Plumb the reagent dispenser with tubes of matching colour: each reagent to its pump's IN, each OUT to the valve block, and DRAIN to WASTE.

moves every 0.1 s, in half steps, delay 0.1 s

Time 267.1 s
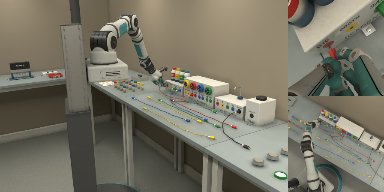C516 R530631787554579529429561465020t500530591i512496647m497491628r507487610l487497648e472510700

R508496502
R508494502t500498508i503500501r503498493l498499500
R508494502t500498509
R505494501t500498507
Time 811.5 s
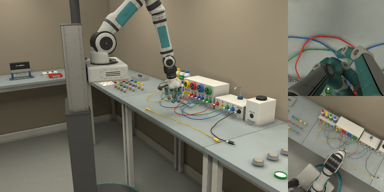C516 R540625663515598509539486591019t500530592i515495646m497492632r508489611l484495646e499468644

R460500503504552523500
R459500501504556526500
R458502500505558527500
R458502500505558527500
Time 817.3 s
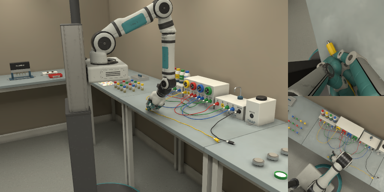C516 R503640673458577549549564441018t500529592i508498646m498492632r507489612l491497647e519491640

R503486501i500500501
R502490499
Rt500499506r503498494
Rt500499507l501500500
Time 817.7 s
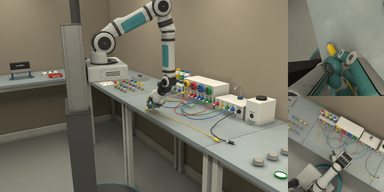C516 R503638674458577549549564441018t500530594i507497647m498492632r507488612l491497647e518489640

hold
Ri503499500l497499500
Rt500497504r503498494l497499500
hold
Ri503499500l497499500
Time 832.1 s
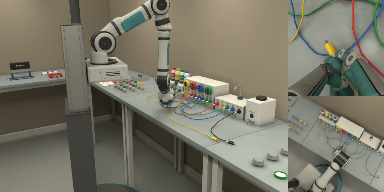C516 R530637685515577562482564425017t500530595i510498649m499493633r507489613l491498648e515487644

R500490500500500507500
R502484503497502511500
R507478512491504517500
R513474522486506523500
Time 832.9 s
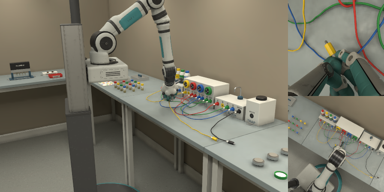C516 R536631694503589546464544418017t500530595i510498649m499493633r507489613l491498648e506479651

R522490545477518500500
R522492549480524493500
R523494554483528487500
R523494554485530483500
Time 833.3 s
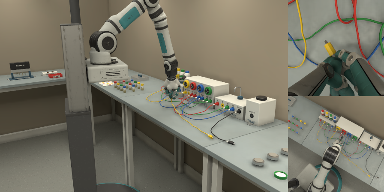C516 R541630704512594531452533419017t500530595i510498649m499493633r507489613l491498648e500478661

R523492551490530480500
R521492548495530480500
R519494544499528479500
R522498541501528478500
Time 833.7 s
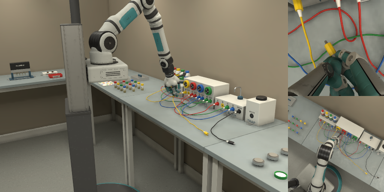C516 R547629715531593521440536428017t500530596i510498649m499493633r507489613l491498648e494480670

R526502536506530478500
R527504530510530478500
R527506526514526480500
R525506518515522482500
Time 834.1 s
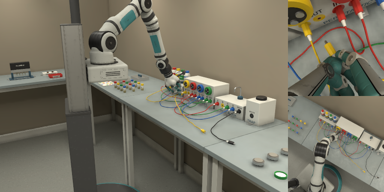C516 R552630721547586517434548442017t500530595i510498649m499493633r507489614l491498648e493486676

R522506513515518486500
R514506508513512490500
R510502506508508493500
R504500502504504495500
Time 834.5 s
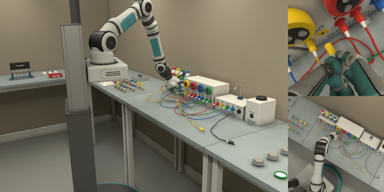C516 R557632724557580519433559455017t500530596i510498649m499493633r507489613l491498648e493490679

hold
R498498497
hold
hold
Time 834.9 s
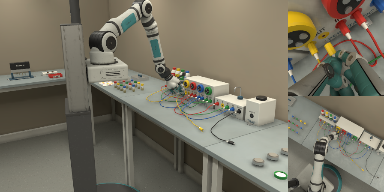C516 R557632724558579520433560456017t500530595i510498649m499493633r507489614l491498648e493490679

hold
R503496501499504503500
R508496502498506504500
R508496502498506504500
R507498503498504504500
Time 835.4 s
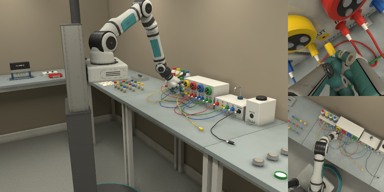C516 R559632725557580517431558457017t500530596i510498649m499493633r507489613l491498648e493490679

R503498501499502503500
hold
hold
hold
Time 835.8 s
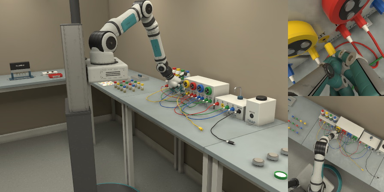C516 R559632725556581516429557458017t500530595i510498649m499493633r506489614l491498648e493491679

R502496499
R503496501
R503498501
R503498501
R503498501502500496500
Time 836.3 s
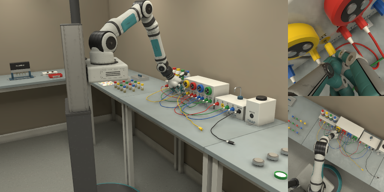C516 R560632726556581516429557458017t500530596i510498649m499493633r507489613l491498648e494491679

R504498500503500493500
R504498500506500490500
R505498501508500486500
R504498502507500489500t500497503i500497499l501497499
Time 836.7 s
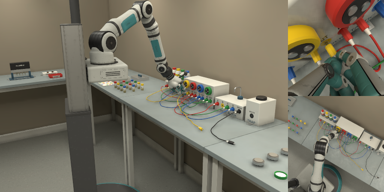C516 R561632726560578518433562460017t500530595i510499649m499493633r506489614l491500647e494492680

Ri501493500l500494499
Rl499493500
Ri499494500l500494500
Rt500499505i496495498l501494500
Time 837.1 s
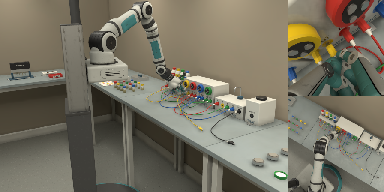C516 R561632727563575519435565461017t500529594i511497648m499493633r507488613l491499646e494493680

R504496500t500499506i494496497l503495500
R507496500505500492500
R509496504510500485500
R510498506511500479500i497501500l502497500
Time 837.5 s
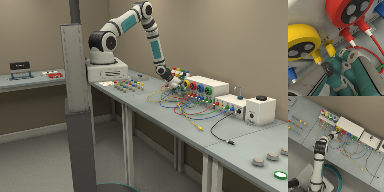C516 R561632727565573521437568462017t500529595i510497647m499493633r507488613l491499646e494494681

R513498506511500479500t500498504l502496500
hold
R511496503504500495500t500498504i497496500l501492501
Ri498494500
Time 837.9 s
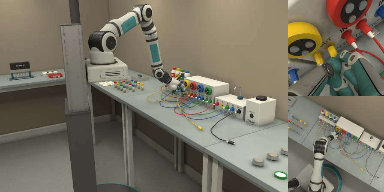C516 R562632727572565525444575466017t500529594i510502647m498493633r507489613l490503646e494496683

Rl500494501
R509496504502500496500t500499506i499494500r506494482
R512496505506500490500l499494501
R515498505509500483500i499493501l499494502
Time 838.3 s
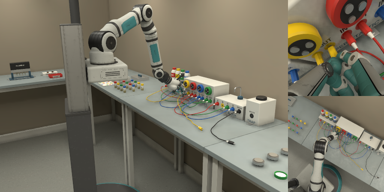C516 R562631727573564525445576467017t500529595i510501647m498493633r507488612l490503646e494497683

R516498507511500479500r505495482
R517496509511500479500i500492501l498492503
R517496509508500486500i500491502l497490503
hold
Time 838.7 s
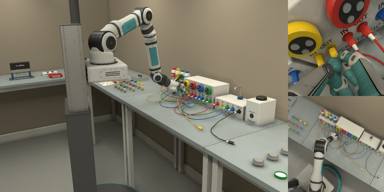C516 R563632727580553529455584471017t500530593i511503646m498493633r507489611l490506645e494502685

hold
R520494509507500491500
R522496513509500488500
R523494514507500489500
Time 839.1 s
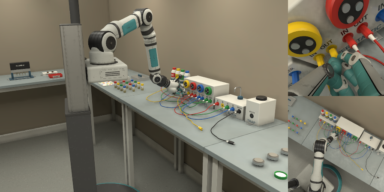C516 R563632727582549530458587473018t500530594i510504646m498493633r507489611l490505645e494504686

R525492515
R520494509
hold
Ri499499500
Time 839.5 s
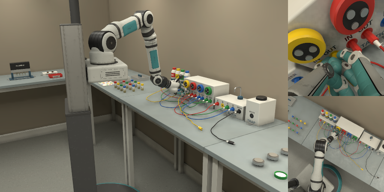C516 R567631729583546531460588475018t500530593i511495649m498493633r507489611l489496647e495505686

Ri499500500l499498501
Ri503499500l497499500
Ri505498500l496498500
Ri507497500l494498500
Ri507497501l493498501
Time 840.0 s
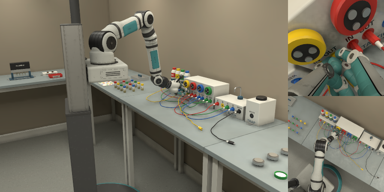C516 R567631730583546531460588475018t500530594i513495648m498493633r507489611l487496646e495505686

Ri505497502l494498502
Ri502498502l496498503
hold
hold
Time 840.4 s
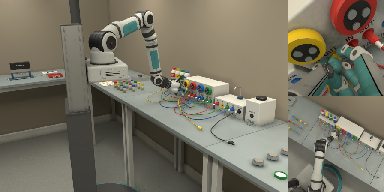C516 R566631729583546531460588475018t500530593i516494649m498493633r507489611l484496647e495505686

Ri495501500l503500501
Ri492502499l505501500
Ri490503498l506501500
Ri490503497l506500499
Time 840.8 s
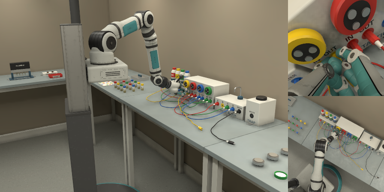C516 R566631729583546531460588475018t500530593i510496649m498493633r507489611l488497647e495505686

Ri494501498l503498499
R499498498i497500498l500497499
R490496494
R481494488499500503500
R477494486496500509500i508499501l497501501
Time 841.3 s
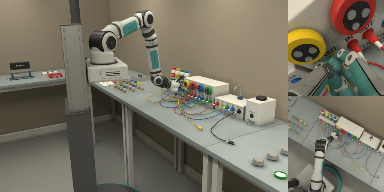C516 R565631729583546531460588475018t500530593i508495648m498493633r507489611l489495647e494504686

R480494486491500517500i512499501l498501500
R487492489487500524500i512499502
R488492488482500529500i505499500l498500500
R489492490481500530500i499500499l498499500
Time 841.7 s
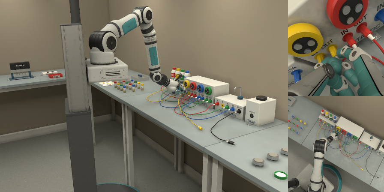C516 R561630726574562526446578467018t500530593i518494649m498493633r507489611l487496647e493496683

R488492491483500531500
R491494493486502527500
R494494494488502523500i499500499
R494494494491500517500
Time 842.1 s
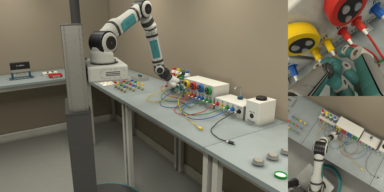C516 R559630725562576518434564461018t500530593i516495648m498493633r507489610l485495647e493489679

R495494496494498510500
R496498498497500507500
hold
R498498497500500500500
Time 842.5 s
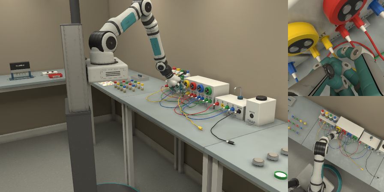C516 R558630725556581516429557458018t500530593i516495647m498493633r507489611l485495647e493488678

hold
hold
R485484490
R469470479500504500500
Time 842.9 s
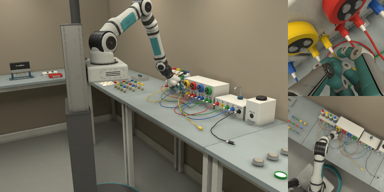C516 R558629724556581516429557458018t500530594i516495647m498493633r508488610l485495647e492487678

R453458456501512502500
R449458430502522503500
R471474401500536504500
R499496377499546503500
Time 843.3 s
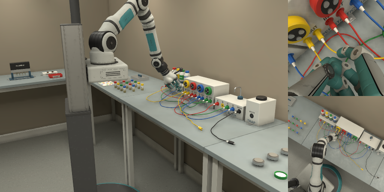C516 R549621714556582510424556467018t500530593i516495647m498493633r507489611l485495647e487477673

R515508365498550501500
R518508366498552501500
R518508366498554501500
R518508366499556498500
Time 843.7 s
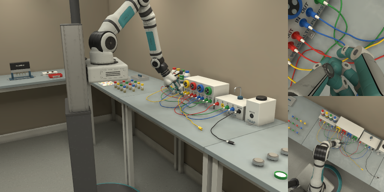C516 R552623686555583489417555497018t500530593i516495647m498493633r508489610l485495647e492475666

R518508366498556497500
R518508366500556496500
R520508365499558494500
R520508365499560494500
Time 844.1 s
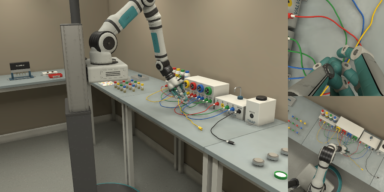C516 R556625653547581465425557534018t500530592i516495647m498493633r507489610l485495647e501477658

R520508369499560491500
R521508371498560489500
R520508374498560489500
R519512379500558488500
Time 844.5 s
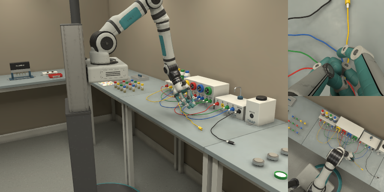C516 R559627629534579449447561559018t500530593i516495647m498493633r508489610l485495647e510481646

R519522398498550489500
R517532423498540492500
R513534451499528494500
R508530470500518496500
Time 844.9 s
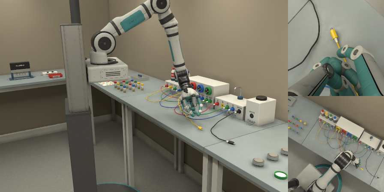C516 R563632609520577439474564572018t500530592i516495647m498493633r507489610l485495647e518489638

R502516485499508498500
R500504496
hold
hold
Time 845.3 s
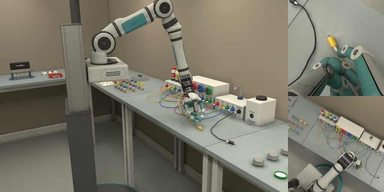C516 R563635606518576438479565573018t500531593i516495647m498493633r508489610l485495647e519491638

Ri506498500l493498500
hold
hold
Rl497499500
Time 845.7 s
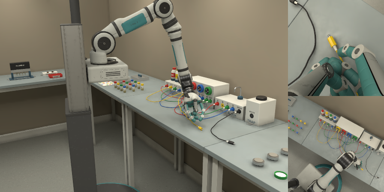C516 R563635606518576438479565573018t500530592i520493647m498493633r508489610l480493647e519491638

Ri501500500
hold
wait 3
R502502487r503497494
R506508475
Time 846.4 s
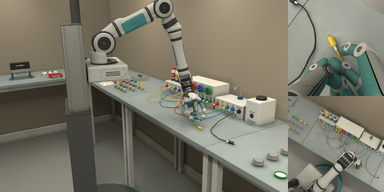C516 R564636605518576438479565573018t500530594i521493647m498493633r508488611l479493647e520491637

R508512467500502500500
R511512463r503497494
R510514466t500497505r503497494
R506518471t500497505
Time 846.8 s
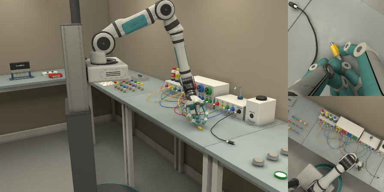C516 R566639598517576438479565573017t500530593i521493647m498493633r507489613l479493647e522494632

R503518482
R500516493
R499510498
Rt500499506
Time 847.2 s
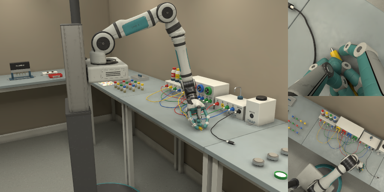C516 R566642596517576438479565573017t500529593i521493647m498493633r507488612l479493647e524498631

Rt500499507
hold
Ri497501500l503501500
hold
Rt500498504i497501500l503501500
Rt500497504i497501500l503501500
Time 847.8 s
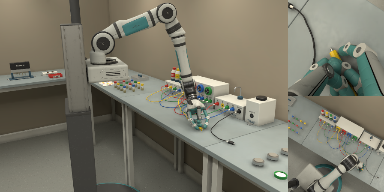C516 R566642596517576438479565573017t500530593i519494647m498493633r507488613l481494647e524498631

Ri497501500l503501500
Ri497501500l503501500
Rt500498506i497501500l503501500
Rt500499506i497501500l503501500
